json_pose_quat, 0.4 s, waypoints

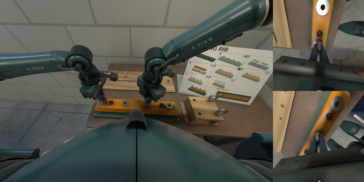R 334 -53 973, 0 0 -100, -78 -62 0, 9. L 347 166 973, 0 0 -100, -98 18 0, 9. Base. Head 0 52. Camera 105 0 1337, 62 0 -79, 0 -100 0
{"right": {"position": [0.334, -0.053, 0.973], "rotation": [0.001, -0.901, 0.434, 0.002], "gripper": 0.009}, "left": {"position": [0.347, 0.166, 0.973], "rotation": [0.000, -0.639, 0.770, 0.001], "gripper": 0.009}, "base": [0.000, 0.000, 0.000], "head": [0.001, 0.907]}

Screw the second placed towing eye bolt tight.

{"right": {"rotation": [0.001, -0.981, 0.194, 0.002], "gripper": 0.054}, "left": {"position": [0.347, 0.166, 0.972], "rotation": [0.000, -0.813, 0.583, 0.000], "gripper": 0.049}, "head": [0.003, 0.907]}
